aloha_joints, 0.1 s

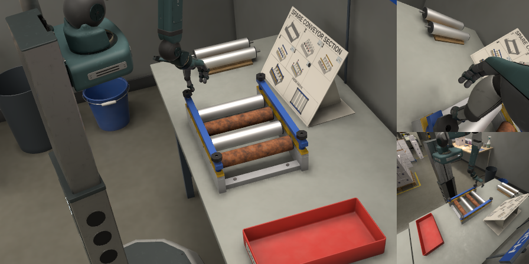R joints -23 69 124 -50 0, 421 172 142, 0 0 -100, 92 40 0, 49, tips 9 18 123, 24 82 126, 6 83 125. Torso joints 936. Base. Camera -204 -1425 1220, 28 75 -60, 89 -43 -12
[-0.407, 1.211, 2.164, -0.881, -0.004, 0.51, 0.009, 0.018, 0.123, 0.024, 0.082, 0.126, 0.006, 0.083, 0.125, 0.936, 0.000, 0.000, 0.000]

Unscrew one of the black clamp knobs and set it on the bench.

[-0.436, 1.218, 2.185, -0.910, -0.001, 0.54, 0.019, 0.015, 0.124, 0.023, 0.082, 0.126, 0.006, 0.083, 0.125, 0.936, 0.000, 0.000, 0.000]
